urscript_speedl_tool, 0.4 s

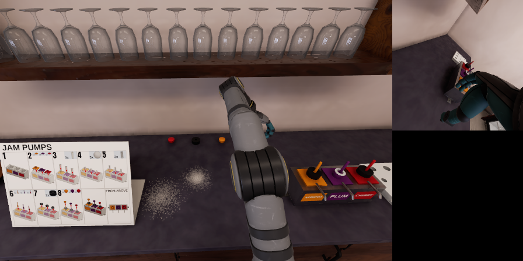R 227 432 517, 6 100 2, 99 -6 -14, 60, tips 13 3 104, 18 75 105, 4 75 105. Base. Camera 662, 0 63 78, 100 0 0

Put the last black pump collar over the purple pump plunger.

speedl(in_tool([0.064, -0.145, -0.007, -0.03, 0.04, -0.71]), a=5)
rq_move(66)
set_thumb([0.000, 0.000, 0.000])
set_index([0.000, 0.000, 0.000])
set_middle([0.000, 0.000, 0.000])
set_base([0.000, 0.000, 0.000])
